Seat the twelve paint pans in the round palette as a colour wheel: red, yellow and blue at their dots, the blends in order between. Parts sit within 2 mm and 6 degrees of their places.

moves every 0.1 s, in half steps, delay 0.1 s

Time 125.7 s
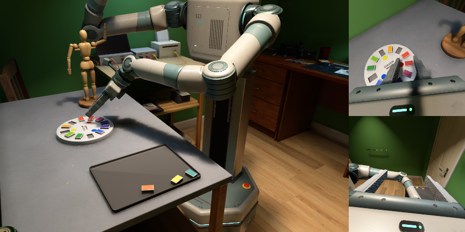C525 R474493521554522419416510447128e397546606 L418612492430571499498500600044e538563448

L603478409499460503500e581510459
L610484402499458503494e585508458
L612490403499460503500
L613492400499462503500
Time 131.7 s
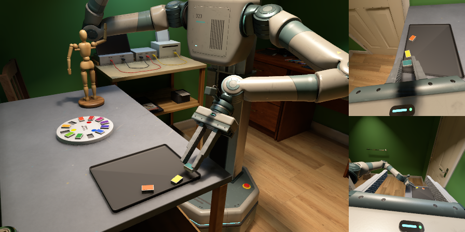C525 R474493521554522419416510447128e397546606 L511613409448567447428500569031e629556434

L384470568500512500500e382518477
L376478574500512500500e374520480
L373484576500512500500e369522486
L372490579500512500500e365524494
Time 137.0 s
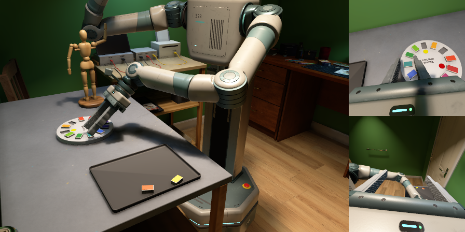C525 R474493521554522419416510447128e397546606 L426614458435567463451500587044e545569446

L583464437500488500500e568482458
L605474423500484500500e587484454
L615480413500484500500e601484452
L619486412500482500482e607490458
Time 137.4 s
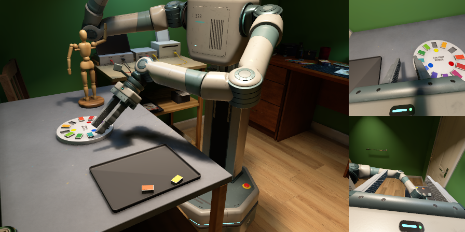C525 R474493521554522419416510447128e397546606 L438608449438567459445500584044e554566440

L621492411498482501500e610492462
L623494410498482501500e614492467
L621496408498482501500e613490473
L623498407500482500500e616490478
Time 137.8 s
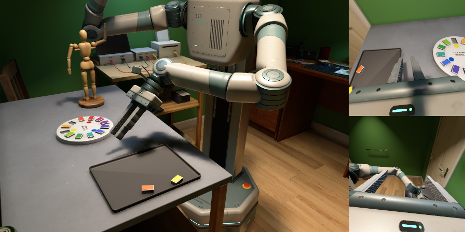C525 R474493521554522419416510447128e397546606 L457607435442566453438500578026e572564434

L623498410500482500500e615488483
L623502410500482500500e616486488
L623504410498482501500e612484493
L621508408498482501500e613484497
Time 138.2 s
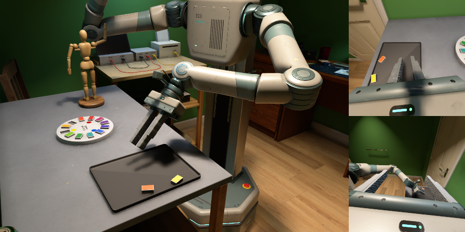C525 R474493521554522419416510447128e397546606 L476607420446566448430500572026e591562430

L621510411498482501500e609486502
L613516417500482500500e599488506
L601520425500484500500e585490510
L579522443500488500500
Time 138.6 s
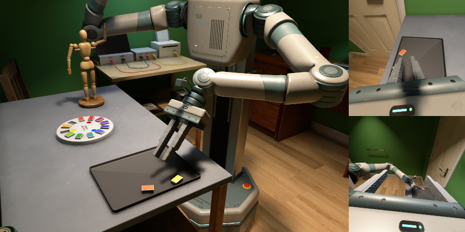C525 R474493521554522419416510447128e397546606 L494609406451566442424500565026e609560430

L556526461500492500500
L534522479
hold
hold
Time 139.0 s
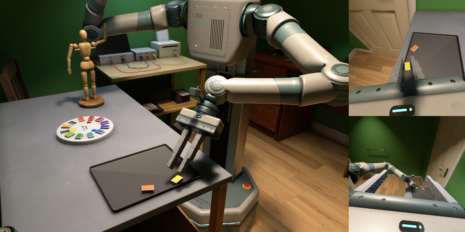C525 R474493521554522419416510447128e397546606 L503613400454566441421500561026e618559432

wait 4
L499500503
L497500502
hold
hold
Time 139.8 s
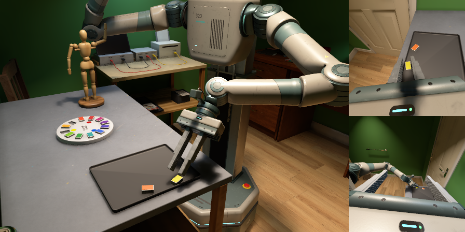C525 R474493521554522419416510447128e397546606 L503614400454566440421500561026e618560432

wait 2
L501506502
L500516500
L500524500
L500526500
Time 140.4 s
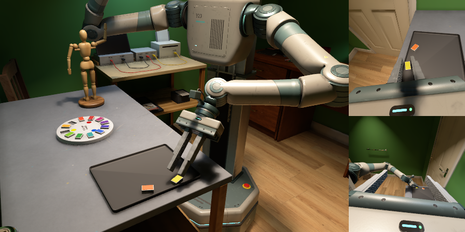C525 R474493521554522419416510447128e397546606 L503615400454566440421500561026e618560432

L500522500
L501516502
L501508502
hold
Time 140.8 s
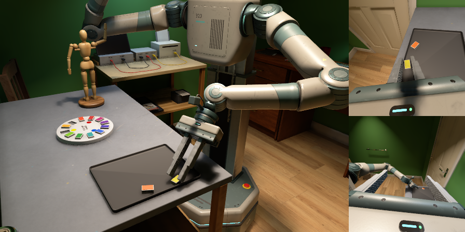C525 R474493521554522419416510447128e397546606 L502619399454566440421500561026e618563433

hold
L501498502500498500487
hold
hold
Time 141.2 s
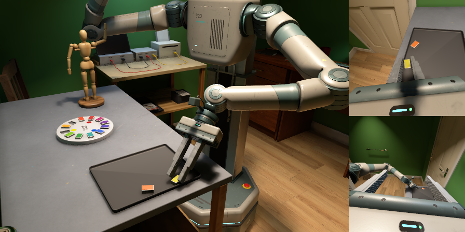C525 R474493521554522419416510447128e397546606 L502620399454566440421500561019e617563433

hold
L501498502500500500493
L501498502500500500504
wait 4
L500480500
L498462501498502501500
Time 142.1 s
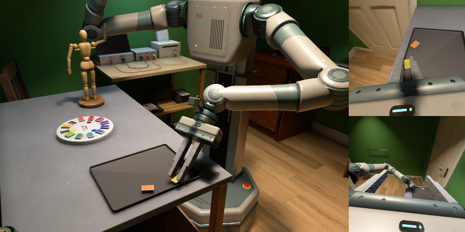C525 R474493521554522419416510447128e397546606 L502620399455566440420500560019e617563433

L484446511498504501500e485476489
L465446527500508500500
L434452546500512500500
L407462562500518500500
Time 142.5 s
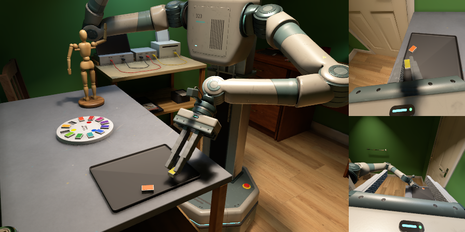C525 R474493521554522419416510447128e397546606 L499612401453565441422500562019e616560432

L388470573500520500500e403504490
L381478578500522500500e393506494
L379484582500520500500e388508497
L379488582500520500500e387512503
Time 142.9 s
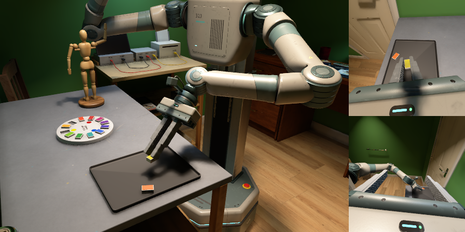C525 R474493521554522419416510447128e397546606 L482608412447566446429500570019e603560430

L379492582500520500500e385516509
L379494582500518500500e383512513
L379496582500518500500e382510519
L379498582499516503500e381510524
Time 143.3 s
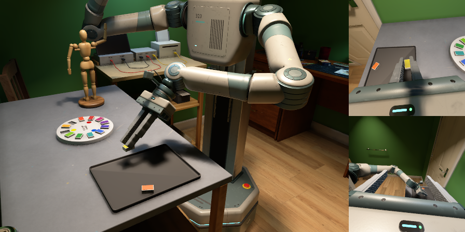C525 R474493521554522419416510447128e397546606 L463607425442566452436500577019e585562431

L379498582499514503500e380508530
L379496582499514503500
L381496580500512500500
L381498580500512500500
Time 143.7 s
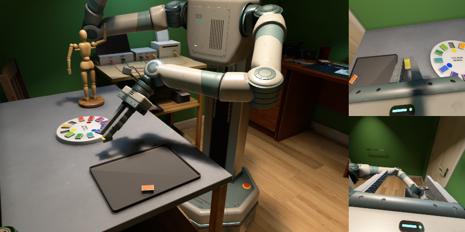C525 R474493521554522419416510447128e397546606 L443607437438565457443500582019e567564435

L381500580500510500500
L381502580501510502500e383500559
L381504580499508503500
L384506578498508501500
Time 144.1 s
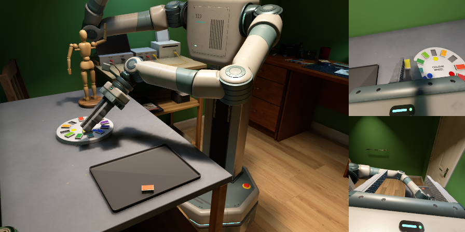C525 R474493521554522419416510447128e397546606 L424608450436566460447500585019e548565443

L389510575498506501500
L395512570
L416520558501504502500
L438524543
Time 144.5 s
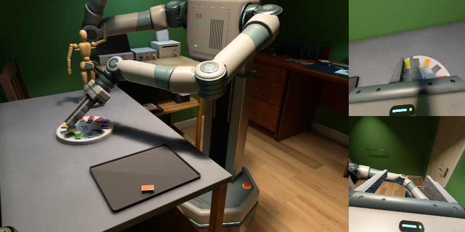C525 R474493521554522419416510447128e397546606 L406610461435566462450501587019e531565454

L465526527
L485522513
L496514505
hold
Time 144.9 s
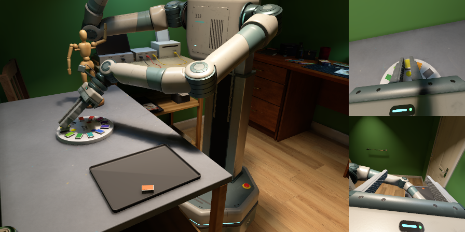C525 R474493521554522419416510447128e397546606 L399614466434566463451500587019e524566462

hold
hold
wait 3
L506496498
hold
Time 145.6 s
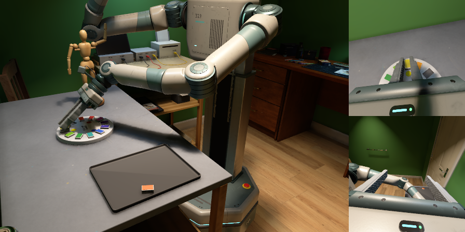C525 R474493521554522419416510447128e397546606 L399615466434566463451500587019e524567462

hold
hold
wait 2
L502502499500498500500
L502506499
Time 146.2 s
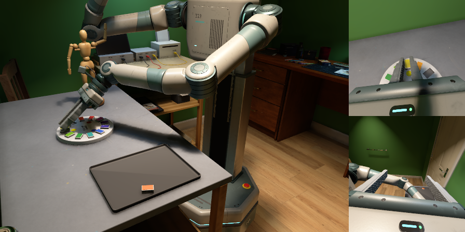C525 R474493521554522419416510447128e397546606 L399615465434566463451500587019e524567462

L502510499
L503510501500498500500
L503512501
L503510501
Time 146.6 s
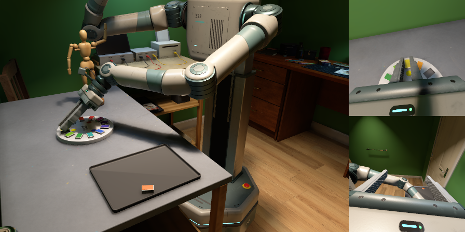C525 R474493521554522419416510447128e397546606 L399616465435566462450500587019e524568462

L504510499
hold
hold
hold
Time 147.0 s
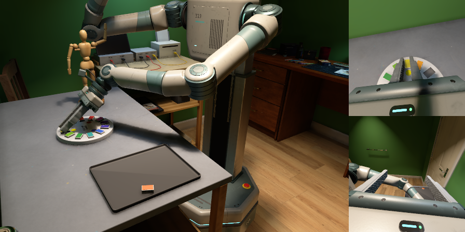C525 R474493521554522419416510447128e397546606 L399618465435566462450500587019e524569463

L503500501500500500510
L503500501500500500508e494494502
hold
hold
L503486501
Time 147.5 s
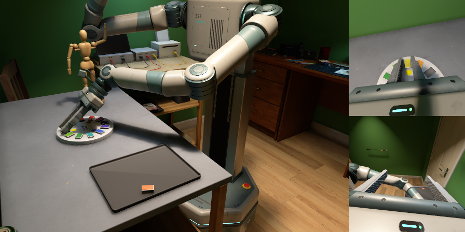C525 R474493521554522419416510447128e397546606 L399618465435566462450500587027e524568463

L503468501
L512454492500502500500
L525450480500506500500
L548456460498510501500
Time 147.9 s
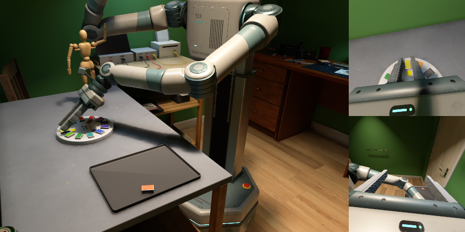C525 R474493521554522419416510447128e397546606 L399615465434566462450500587027e524567462

L570464439498516501500
L588472424498520501500
L599478414498524501500e620478407
L602484412501524502500e627476412
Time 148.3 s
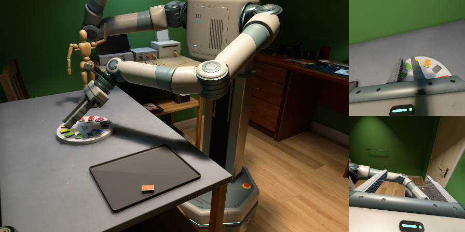C525 R474493521554522419416510447128e397546606 L408609457432565466456501590027e535564451

L604490411501522502500e631474422
L607494411501520502500e629476433
L607496411501520502500e627472441
L605496410500518500500e626470449
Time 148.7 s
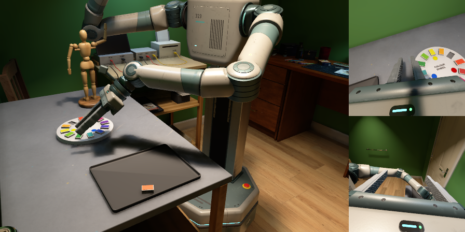C525 R474493521554522419416510447128e397546606 L424607443428564475468500595027e555560438

L607496409500518500500e623466456
L605496410499516503500e616464463
L607498409499516503500
L607498409501514502500
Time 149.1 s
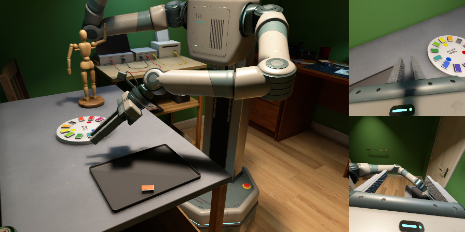C525 R474493521554522419416510447128e397546606 L440607429425564482477500597027e575555430

L606498407500512500500
L606500407500510500500e593456487
L604504408500510500500e586460491
L605508410501508502500e580468496
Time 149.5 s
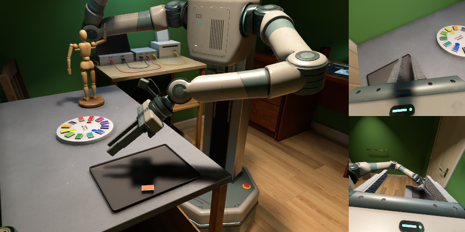C525 R474493521554522419416510447128e397546606 L457607414424564488484500599027e592549427

L604512411500508500500
L597516416
L585522426498504501500
L568524443
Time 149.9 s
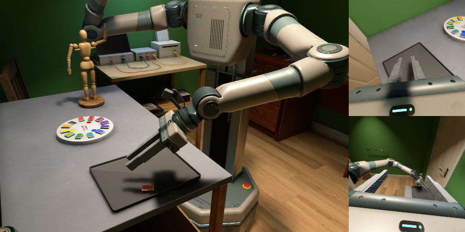C525 R474493521554522419416510447128e397546606 L473609400423564491489500599027e605545426

L545526464
L526522482500502500500
L513514491
hold
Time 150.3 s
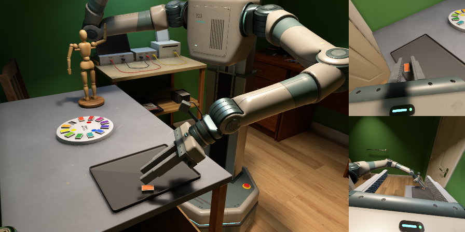C525 R474493521554522419416510447128e397546606 L482613392423563492490500599027e611548428

hold
hold
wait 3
L498498504
hold
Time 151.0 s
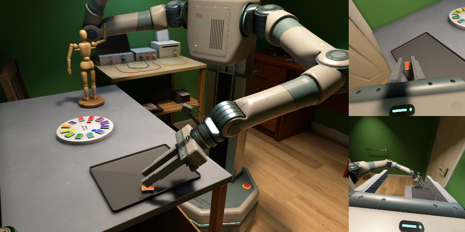C525 R474493521554522419416510447128e397546606 L482614392423563492490500600027e611549428

hold
hold
hold
L501508502
L500516500
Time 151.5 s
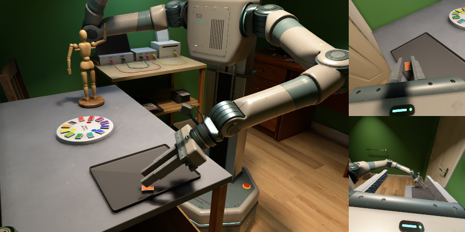C525 R474493521554522419416510447128e397546606 L482614392423563492490500600027e610549428

L500524500
L500526500
L499522503
L499514503
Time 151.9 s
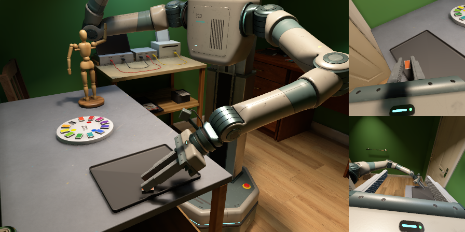C525 R474493521554522419416510447128e397546606 L482618392423563492490500600027e610551428

hold
L501502502
hold
L501500502500500500486
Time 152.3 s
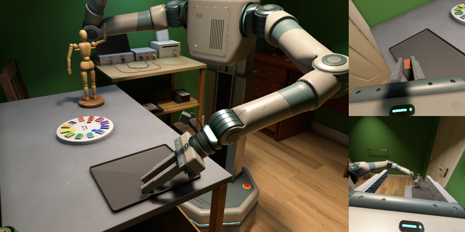C525 R474493521554522419416510447128e397546606 L482620392423563492490500600027e609552428

hold
hold
hold
L502498503500500500493
L502498503500500500504
hold
L501498502
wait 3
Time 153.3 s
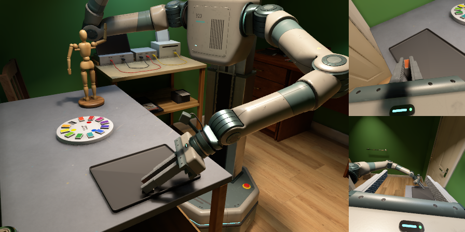C525 R474493521554522419416510447128e397546606 L482620392423563492490500600019e609552428

hold
L501480502
L498462504
L487446516500502500500
L472442537500506500500
L448448565500512500500e466470490
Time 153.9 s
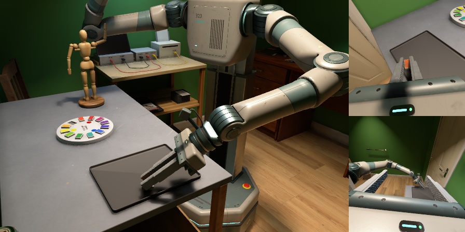C525 R474493521554522419416510447128e397546606 L481616392423563492490500600019e610550428

L427458587500518500500
L412468605500520500500
L407476611500522500500
L403484616500522500500
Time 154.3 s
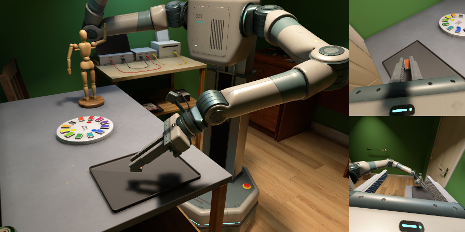C525 R474493521554522419416510447128e397546606 L472609403423563498498500600019e604546426

L403486616500522500500
L403492616500522500500
L403494616500522500500e401506508
L403496616499522503500e396506511
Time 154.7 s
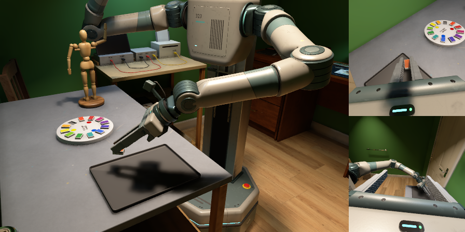C525 R474493521554522419416510447128e397546606 L456607421423564508510500600019e591546426

L403496616499522503500e397506516
L406498617498522501500e393510521
L404498615500520500500
L404498615500520500500
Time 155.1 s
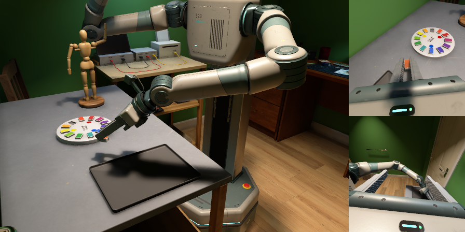C525 R474493521554522419416510447128e397546606 L440607439424563517522500598019e575547428

L404498615500520500500
L404498615500522500500
L406500614500522500500
L406504614501522502500
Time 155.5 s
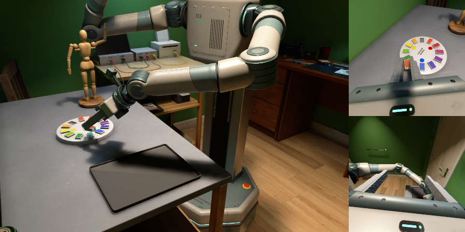C525 R474493521554522419416510447128e397546606 L425607457427564525533500594019e558549433

L408508613501520502500
L411512610499520503500
L417514601498518501500
L433522586498516501500
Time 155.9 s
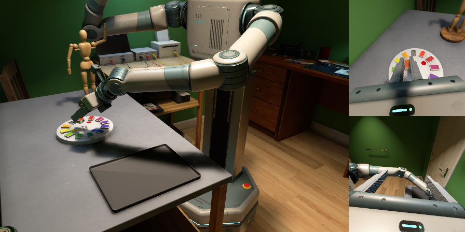C525 R474493521554522419416510447128e397546606 L410609474430563534544500590019e541553443

L450526564500512500500
L471526539
L486524519
hold
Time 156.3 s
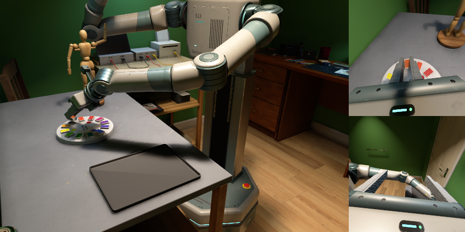C525 R474493521554522419416510447128e397546606 L400613486433563539551500586019e529558453

hold
hold
hold
hold
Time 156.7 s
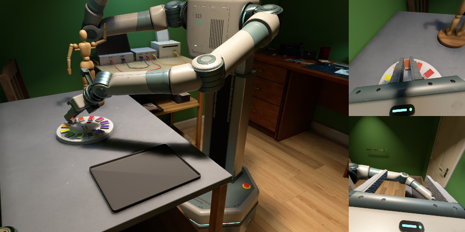C525 R474493521554522419416510447128e397546606 L399615487433563539551500586019e528559454

hold
L504498499
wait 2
L506500501
L504504499
L504508499
